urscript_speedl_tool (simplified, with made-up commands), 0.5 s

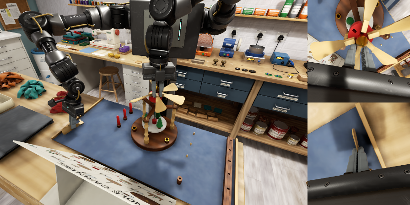R -383 554 549, -18 95 -25, -80 0 60, 1. L 23 332 515, 1 100 -1, 99 0 14, 15. Camera 587, 2 59 81, 100 -3 0

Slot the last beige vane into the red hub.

right: speedl(in_tool([-0.025, -0.091, -0.169, 0.36, -0.46, -0.31]), a=5)
right: rq_move(255)
left: speedl(in_tool([0.029, -0.020, -0.117, 0.09, -0.02, -0.03]), a=5)
left: rq_move(223)
